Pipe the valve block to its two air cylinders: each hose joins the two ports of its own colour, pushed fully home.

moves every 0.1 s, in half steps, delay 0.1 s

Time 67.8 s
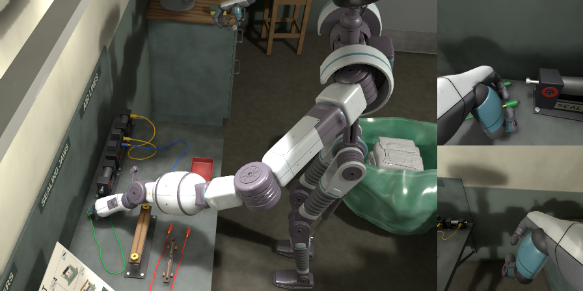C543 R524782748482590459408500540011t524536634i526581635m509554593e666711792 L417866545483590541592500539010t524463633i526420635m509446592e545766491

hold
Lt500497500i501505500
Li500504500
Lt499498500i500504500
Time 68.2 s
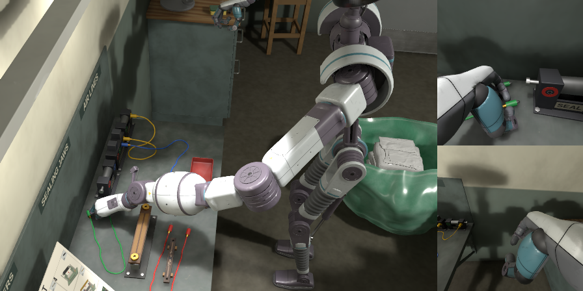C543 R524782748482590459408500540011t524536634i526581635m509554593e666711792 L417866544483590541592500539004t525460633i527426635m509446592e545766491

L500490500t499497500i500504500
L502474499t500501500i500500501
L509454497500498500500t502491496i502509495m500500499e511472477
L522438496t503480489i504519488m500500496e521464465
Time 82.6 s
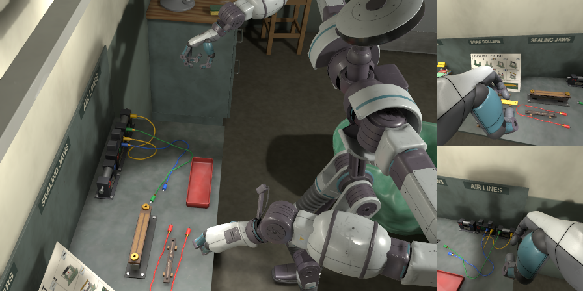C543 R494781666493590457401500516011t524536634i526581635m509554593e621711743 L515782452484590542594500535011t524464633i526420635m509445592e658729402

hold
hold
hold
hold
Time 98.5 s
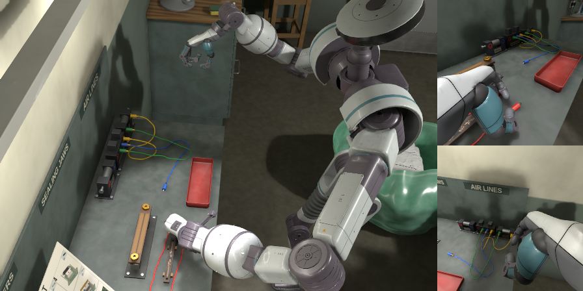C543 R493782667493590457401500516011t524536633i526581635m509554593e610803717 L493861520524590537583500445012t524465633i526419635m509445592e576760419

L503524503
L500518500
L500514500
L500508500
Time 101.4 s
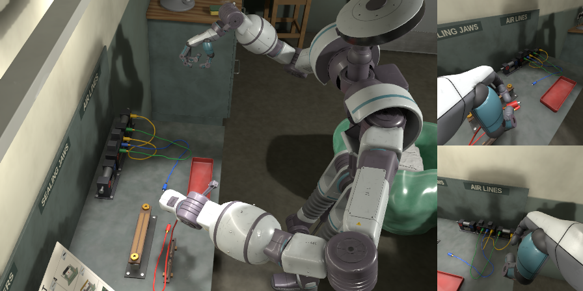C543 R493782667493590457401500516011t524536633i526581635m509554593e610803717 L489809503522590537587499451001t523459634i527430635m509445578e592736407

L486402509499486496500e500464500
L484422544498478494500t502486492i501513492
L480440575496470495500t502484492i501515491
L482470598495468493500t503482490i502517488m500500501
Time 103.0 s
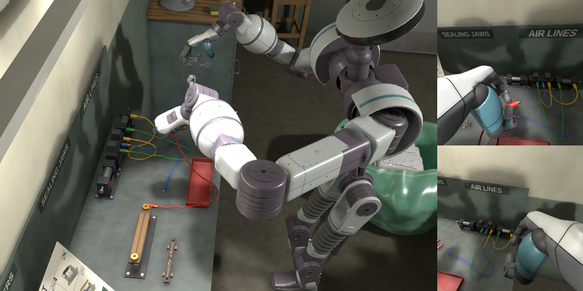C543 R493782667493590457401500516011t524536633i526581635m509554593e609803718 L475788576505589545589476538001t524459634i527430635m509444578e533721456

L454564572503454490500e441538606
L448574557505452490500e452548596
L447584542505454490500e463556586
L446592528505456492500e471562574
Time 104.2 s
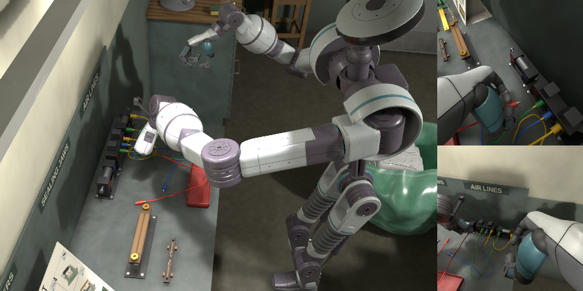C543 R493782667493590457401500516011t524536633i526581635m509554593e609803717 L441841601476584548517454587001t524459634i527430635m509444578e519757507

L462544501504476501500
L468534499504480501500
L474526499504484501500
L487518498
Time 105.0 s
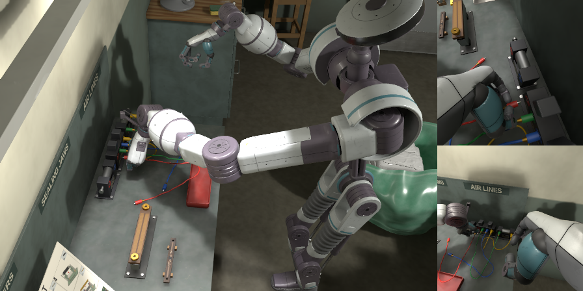C543 R493782667493590457401500516011t524536633i526581635m509554593e610803717 L432851602467582547500450587001t524458634i528430636m509444578e520764517

Lt503487493i501511493m500500499
Lm500501501
hold
hold
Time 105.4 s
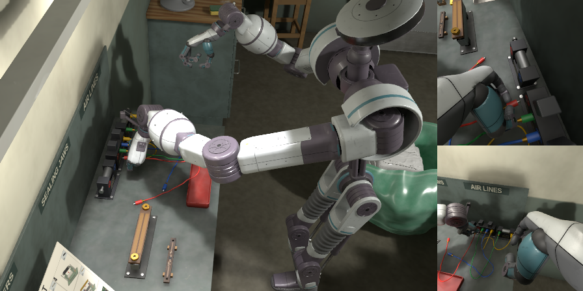C543 R493782667493590457401500516011t524536633i526581635m509554593e610803717 L431851602467582547500450587001t525459633i527430635m509444576e520764517

L496498499500504500500
L491498499501512502500m500500502
L489500498501516504500
L487500498501518504500
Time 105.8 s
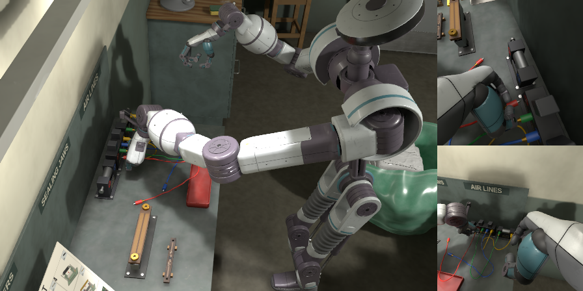C543 R493782667493590457401500516011t524536633i526581635m509554593e610803717 L430851602469582549505450587001t525459633i527430635m509444578e520764515

L487500498501514504500
L487498498501508502500
L489500500
L490500502e499494509
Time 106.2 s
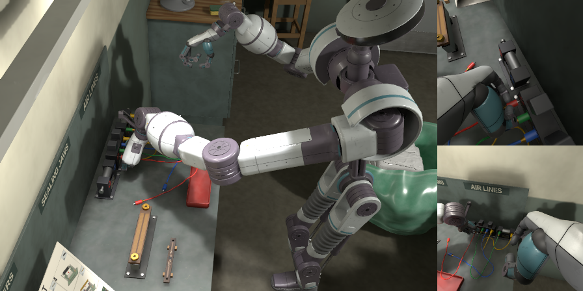C543 R493782667493590457401500516011t524536633i526581635m509554593e610803717 L428851602472581552513450586001t525459633i527430635m509444579e520764515

Le498494507
L496498499t502485492i503514492
Lt502482490i503517490
Lt503479488i504519487
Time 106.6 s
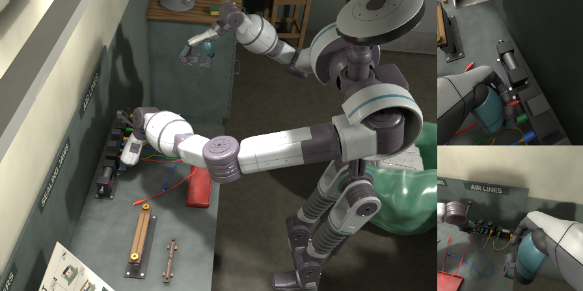C543 R493782667493590457401500516011t524536633i526581635m509554593e610803717 L427851602472581552513450586001t525458633i528430636m509444579e520763516

Lt503477487i503522484
L497498503t504475485i504525482
Lt505473484i506526481
hold
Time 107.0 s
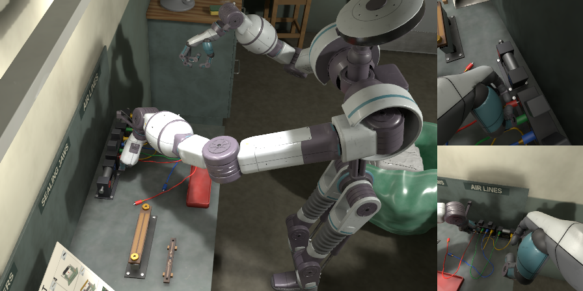C543 R493782667493590457401500516011t524536633i526581635m509554593e610803717 L427851602472581552513450586000t524457633i527430636m509444579e520763516

hold
hold
L494498502
L491498505
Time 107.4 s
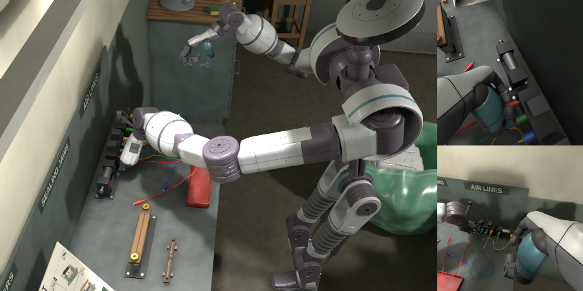C543 R493782667493590457401500516011t524536633i526581635m509554593e610803717 L427851602472581552513450586000t524457633i527430636m509444579e520763516

L488496507
L485496505
L483496506
L482494509
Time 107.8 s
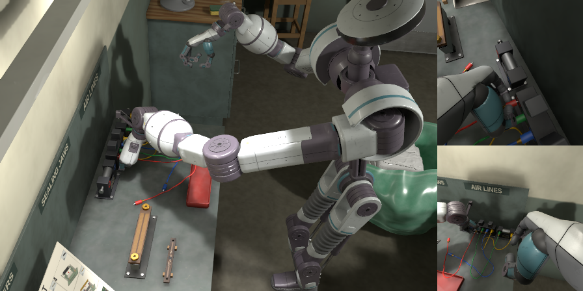C543 R494781667493590457401500516011t524536633i526581635m509554593e610803717 L426851602472581552513450586000t524457633i527429636m509444579e520763518

L478494510
L480494509e502504518
L484494508
hold
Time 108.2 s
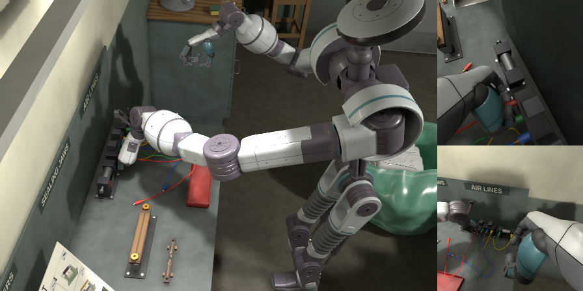C543 R494781667493590457401500516011t524536633i526581635m509554593e609803717 L425851602472581551512450586000t523456633i527429636m509444579e520764519

hold
hold
L488496507t504480489i505521486
L491498505t502493497i502508496
L495498504t500501500i500501500
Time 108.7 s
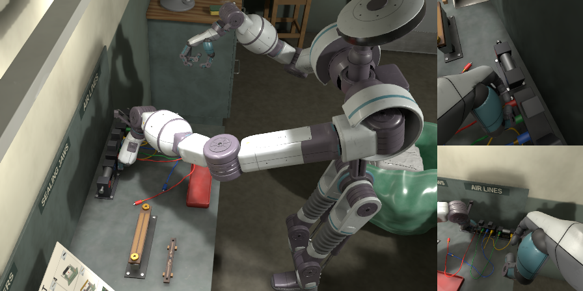C543 R494781667493590457401500516011t524536633i526581635m509554593e610803717 L424851602472581551512450586000t522456633i527429636m509444579e520764519

L499500503i500499500
Lt501502500
hold
Lt500504500i499497500
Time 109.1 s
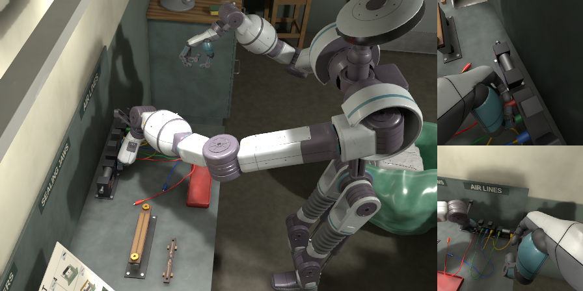C543 R493782667493590457401500516011t524536633i526581635m509554593e610803717 L424850603472581552513450585002t523458633i527427636m509444579e520764519

Lt500507500i499492499m500501504
Lt501508500i499490498m500502508
Lt501504500i499494499m500502509
L501496497i500499500m500500509
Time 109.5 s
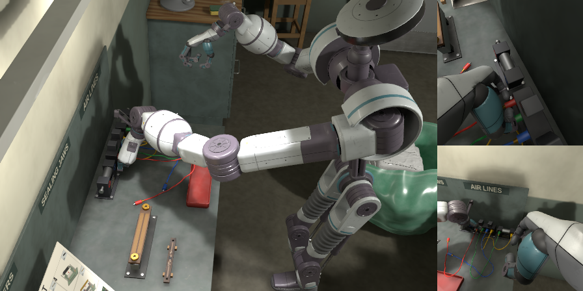C543 R493782667493590457401500516011t524536633i526581635m509554593e610803717 L424851603472581552513450585012t523465633i526419635m509446585e520764519

L514486491t500499500
L525474482m500499504
L532466476500502500500i500501500
R499500496500502500500 L536462470500504500500
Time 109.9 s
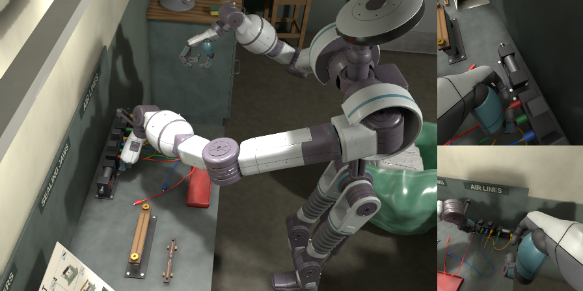C543 R493782667493590456401500516011t524536633i526581635m509554593e610803717 L428847600472581552513450586012t524464633i526419635m509445592e520763514

R493510479500504500500 L540458452496508501500
R486522460500508500500 L544452433494514502500e507462402
R479534437500514500500 L546448422492518501500e513456393
R473540420500516500500 L547446417492518501500e520454395
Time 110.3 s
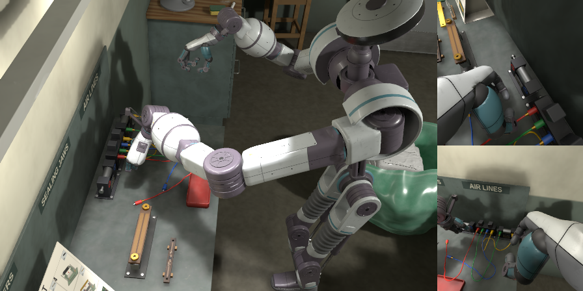C543 R490786660490590457402500522011t524536633i526581635m509554593e607805715 L438836587474582551522454586011t524464633i526420635m509445593e521755491

R470546411500518500500 L548448415492520503500e524458396
R468548412501518502500 L548444415492520503500e531456397
R468552412501520502500 L550448416491520503500e537458402
R467548410500520500500 L549446417491520503500e540456405
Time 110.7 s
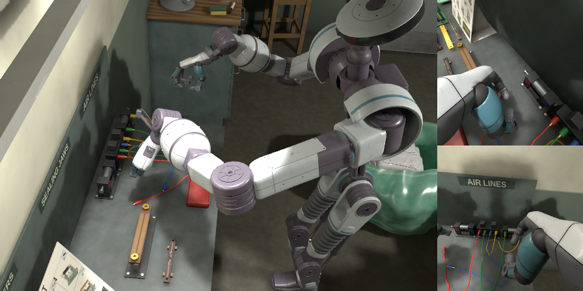C543 R483797641485590459406500535011t524536633i526581635m509554593e598812706 L449826568478585549535460585011t524464633i526420635m509445593e527746469

R469548409500518500500 L549446417492518503500e545456407
R467548410500518500500 L548448415492518503500e552460409
R467546410501520502500 L548446415493520505500e558458409
R469550409501520502500 L550450414493520505500e564462411
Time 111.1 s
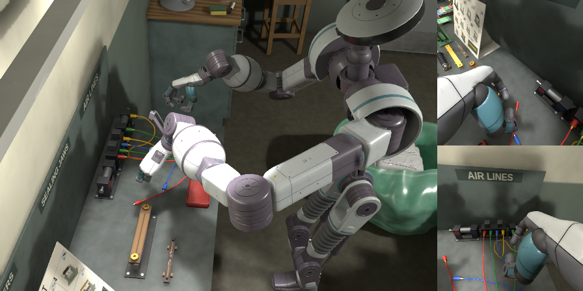C543 R475808622479590461412500548011t524536633i526581635m509554593e587822690 L459814550481587547548467581011t524464633i526420635m509445593e538737449

R469550409500518500500 L552454415493518505500e569466414
R467548410502518499500 L550452414493518505500e576466417
R467548410502520499500 L549456412493518505500e585470418
R467550410500520500500 L551460411494520506500e593476422
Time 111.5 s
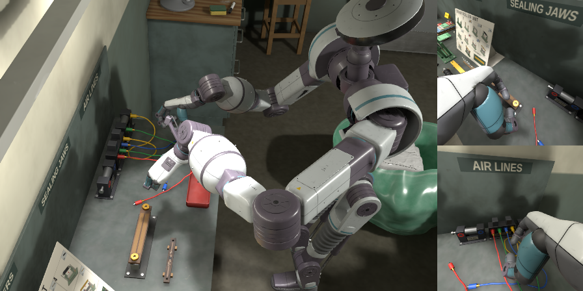C543 R468818603474590465420501560011t524536633i526581635m509554593e579830670 L470804531484588544560473575011t524464633i526420635m509445593e554730430

R467552410501520502500 L553464411494520506500e600480423
R467550410501520502500 L555462410494518506500e606482428
R469550409500518500500 L555466410494518506500e612488434
R467550410500518500500 L553468411494518506500e620492438
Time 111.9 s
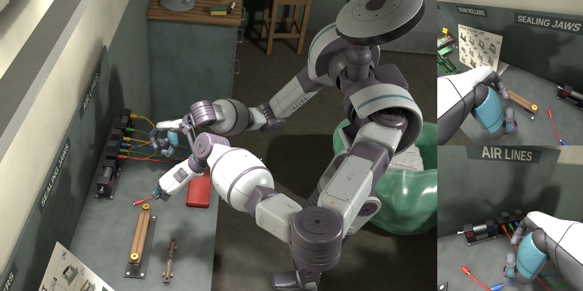C543 R461828586470590468428501570011t524536633i526581635m509554593e574833655 L480798514485589543570479568011t524464633i526420635m509445593e571727418

R467550410501520502500e468498418 L554472408496518506500e626494444
R468552412501520502500e458490432 L555476406496518508500e631500451
R471554419500520500500e467490431 L553476406496518508500e636504459
R473556431500518500500 L554476408496518508500e636506470
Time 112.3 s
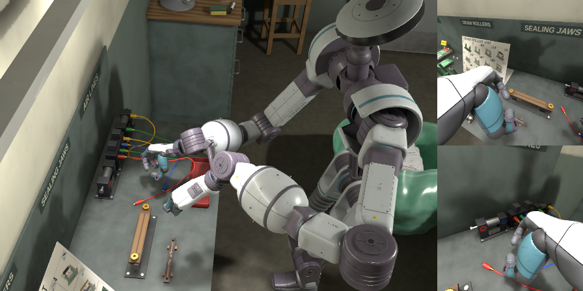C543 R453841565465590474440500580011t524536633i526581635m509554593e565833633 L492791491485590541581487557011t524464633i526420635m509445593e605727403

R479560452500516500500 L556476408496518508500
R486564473500514500500 L558478407496518508500
R494556489500512500500 L557478409496518508500
R496540495500510500500 L555478410497518510500
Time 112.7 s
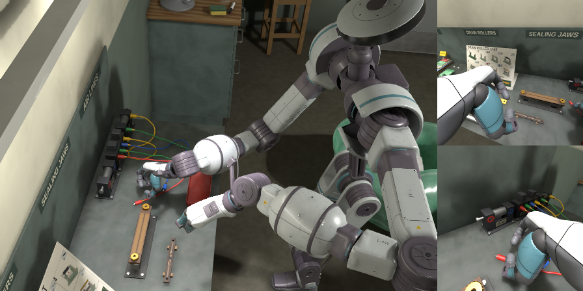C543 R449853558462590478449500586011t524536633i526581635m509554593e566833622 L504786471485590540588494546011t524464633i526420635m509445593e634729399

R496522501 L550478416499516509500
L545484424498514507500e595516510
L533488444498510505500
L521492463499508503500
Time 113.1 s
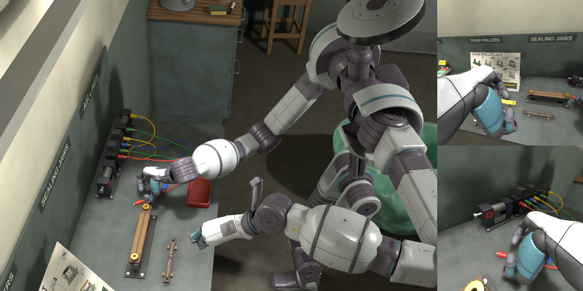C543 R449856558462590479451500587011t524536633i526581635m509554593e566833621 L513782455484590541593500537011t524464633i526420635m509445593e655731401

L510496481
hold
hold
hold
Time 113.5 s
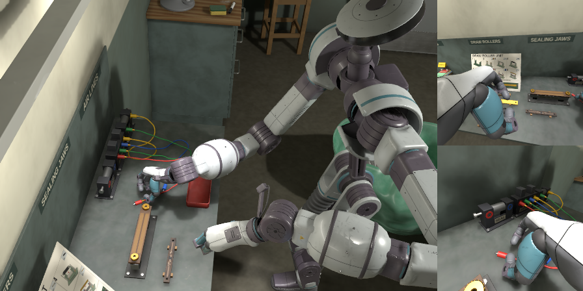C543 R449856558462590479451500587011t524536633i526581635m509554593e566833621 L514782453485590541594500535011t524464633i526420635m509445593e657732402

hold
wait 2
R499498498
hold
hold
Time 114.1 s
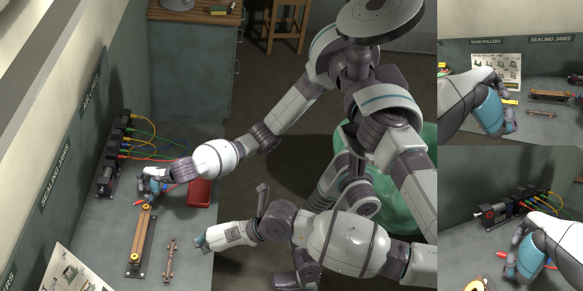C543 R448856558462590479451500587011t524536633i526581635m509554593e566833621 L514782453485590541594500535011t524464633i526420635m509445593e657732402

hold
R491514499
R482530496e491496499
R481536494500498500500
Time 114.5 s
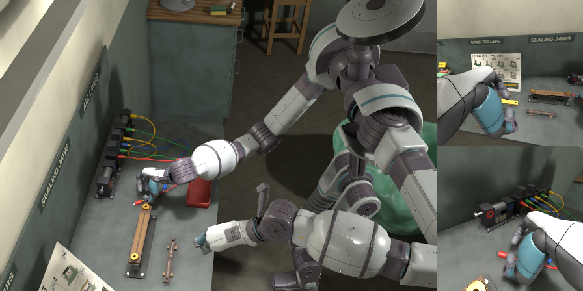C543 R447858558462590479451500587011t524536633i526581635m509554593e566833621 L515782453485590541594500535011t524464633i526420635m509445593e657732402

R484532497
R491524499 L500498500
R498520501
R502518499
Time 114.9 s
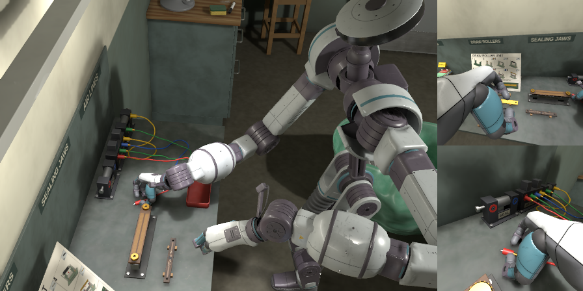C543 R444864557462590478451500587011t524536633i526581635m509554593e564832620 L514782453485590541594500535011t524464633i526420635m509445593e657732402

R500514500
R500508500
Rt500500501
hold
Ri500500501
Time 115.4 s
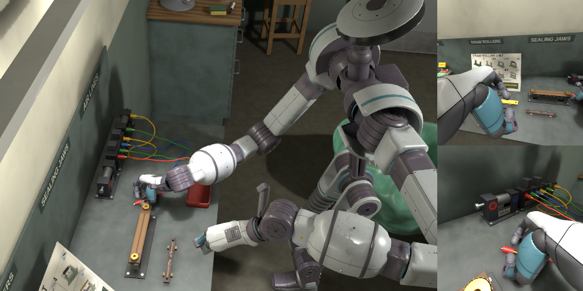C543 R445866557462590478450500587010t525536633i526581635m509554593e565833620 L515782453485590541594500535011t524464633i526420635m509445593e657732402

Ri500499501
Rt499504501i500496501
R500504500i500495500
Ri500495500
Ri501495500
Rt500502500i501495500
